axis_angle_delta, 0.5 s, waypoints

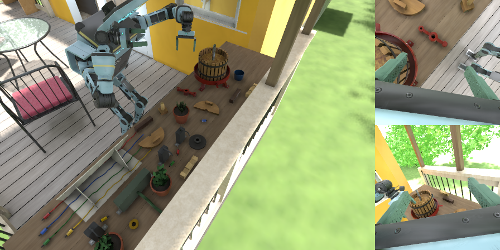R 447 -123 581, 78 62 -7, 62 -78 -5, 110. L 501 257 315, 14 -40 -90, -94 -33 0, 110. Base. Camera 1122 -977 1168, -28 56 -78, 90 44 0

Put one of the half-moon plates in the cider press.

right position: 0.0 0.0 0.0
left position: 0.0 -0.1 0.0; rotation: -0.24 -0.46 -0.85 0.1
base: 0.6 1.3 0.5
